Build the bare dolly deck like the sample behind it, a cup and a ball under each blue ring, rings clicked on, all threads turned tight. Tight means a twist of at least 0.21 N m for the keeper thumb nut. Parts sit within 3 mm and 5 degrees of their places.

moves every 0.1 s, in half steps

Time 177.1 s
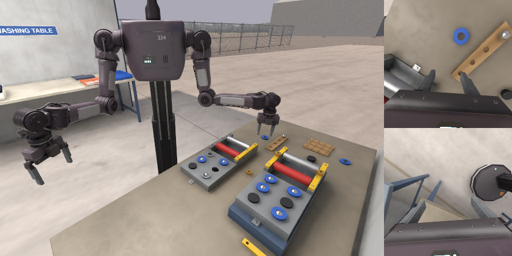C528 R372616380500600500525500597110e391582466 L610637483499600500598500481060e522585504

L559540595501476498500
L546550579501482498500
L534550561501486498500
L520538540501492498500
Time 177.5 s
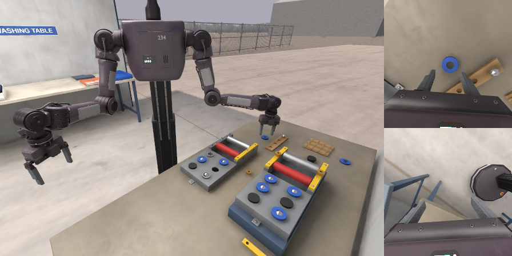C528 R372616380500600500525500597110e391582466 L619646497500600499600500493060e530584502

L511522526503496499500e510496506
L503510514502498501500e503498508
hold
hold
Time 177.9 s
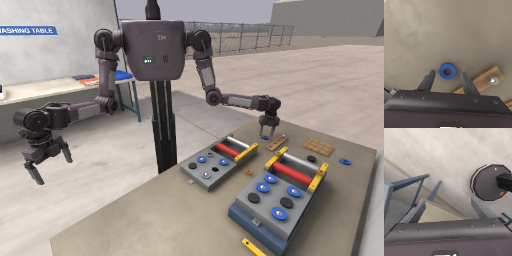C528 R372616380500600500525500597110e391582466 L621649501499600500600501495060e532583503

hold
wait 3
L497496501
hold
L497498501
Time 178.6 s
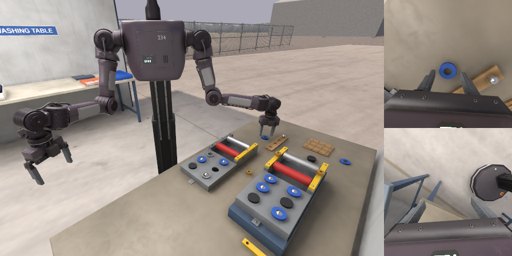C528 R372616380500600500525500597110e391582466 L621649500499600500600501495060e532583503

hold
hold
L497510503
L499522504499500497500
L499524504
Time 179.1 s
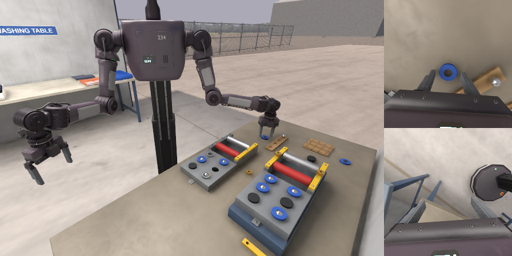C528 R372616380500600500525500597110e391582466 L620652501500600500600500495060e531583502

L499518504
L497510501
hold
hold
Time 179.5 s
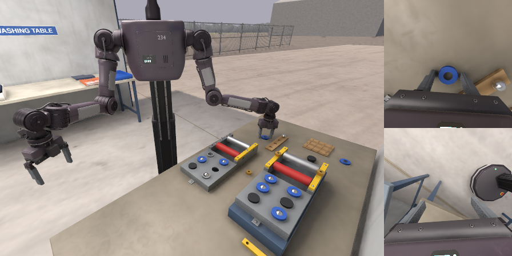C528 R372616380500600500525500597110e391582466 L620655501500600500600500495060e532583502

L497498501500500500475
hold
L499498502
hold
hold
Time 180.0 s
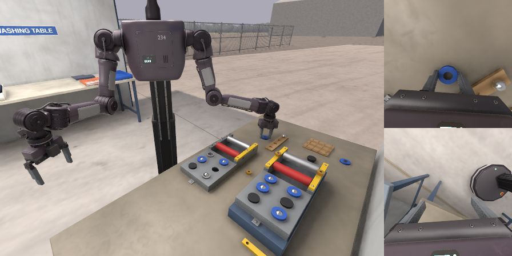C528 R372616380500600500525500597110e391582466 L620655501500600500600500495045e532583502

hold
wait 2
L496478499
L493456491500502500500
L481430473500506500500
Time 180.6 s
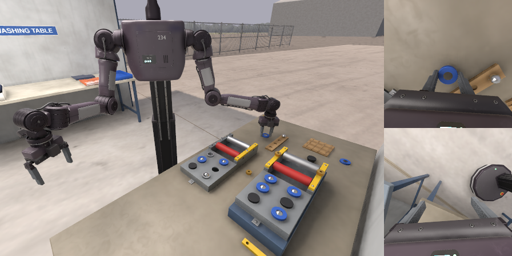C528 R372616380500600500525500597110e391582466 L619648499500600500600500494045e530583502

L466414450500512500500
L451420422500518500500
L437440404499524502500
L428468396499528502500
